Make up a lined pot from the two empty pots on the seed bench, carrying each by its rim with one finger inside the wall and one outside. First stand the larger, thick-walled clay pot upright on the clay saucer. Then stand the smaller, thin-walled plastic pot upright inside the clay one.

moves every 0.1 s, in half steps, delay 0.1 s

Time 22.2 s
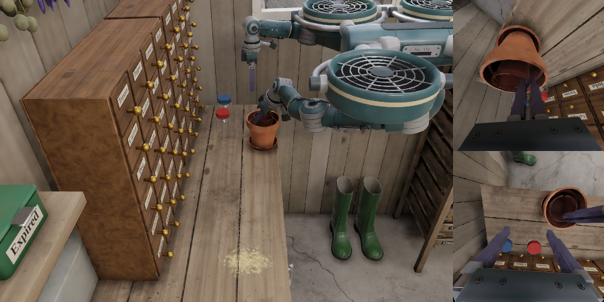C537 R519674582500600500493500400080e573626587 L521701551467583545424505435007e558646471

L500534500
L500522500
L500510500
L500504500500500500504
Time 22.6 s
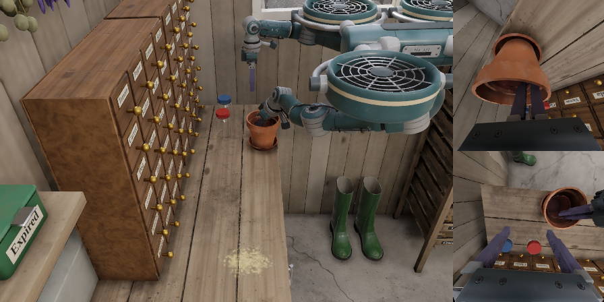C537 R519674582500600500493500400080e573626587 L521706551467583545424505435007e559649472

hold
hold
hold
hold
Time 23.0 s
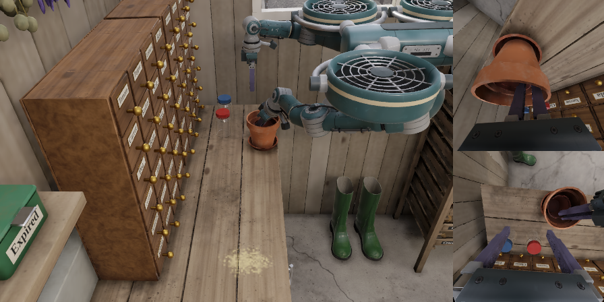C537 R519674582500600500493500400080e573626587 L521707551467583545424505435011e559649472

hold
hold
L506482490
L514464480
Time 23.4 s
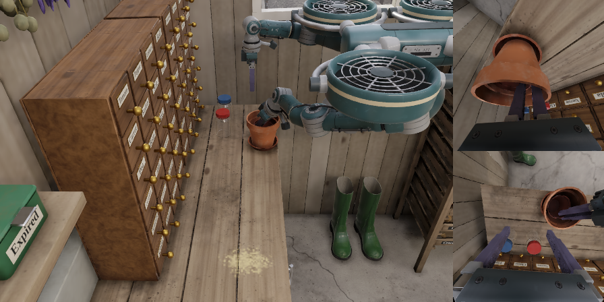C537 R519674582500600500493500400080e573626587 L521706551467583545424505435011e559649472

L522446470
L525436465
L526430463
L526428463500500498540
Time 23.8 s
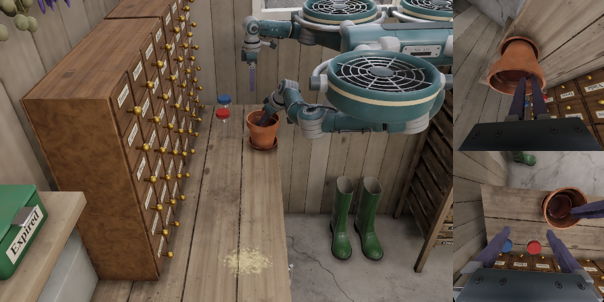C537 R519674582500600500493500400080e573626587 L525695545467583545424505435011e554645464

L529422464500500498540
L529418466500500500540e488464468
L528424469500500500540e492466473
L523438474500500498540e495474479
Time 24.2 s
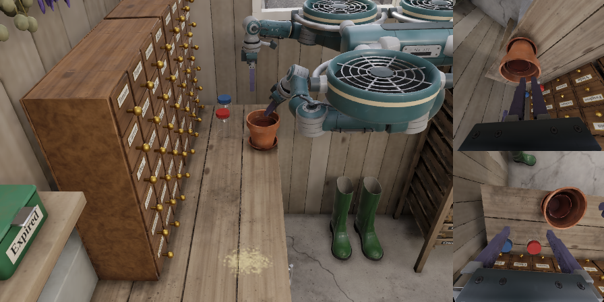C537 R519674582500600500493500400080e573626587 L531680538467583545424505435013e551637456

L516454482500502498540
L511470487498500500533
L507486494498500500500
hold
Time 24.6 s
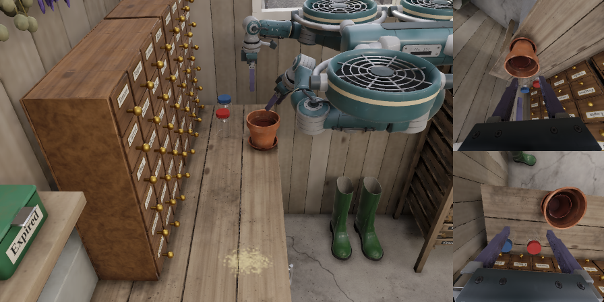C537 R519674582500600500493500400080e573626587 L534671534467583545424505435049e550633453

hold
L500500500
hold
hold
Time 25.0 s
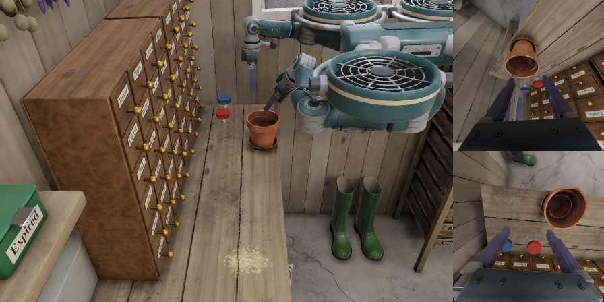C537 R519674582500600500493500400080e573626587 L534671534467583545424505435060e550632453

hold
hold
hold
hold
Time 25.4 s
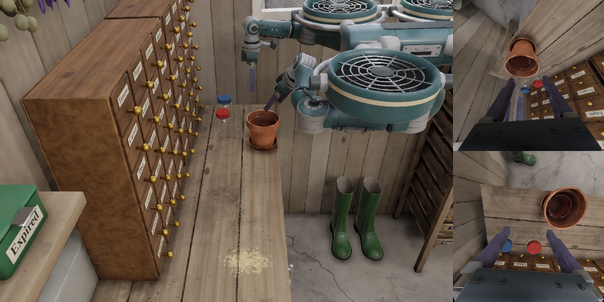C537 R519674582500600500493500400080e573626587 L534671534467583545424505435060e550632453

done
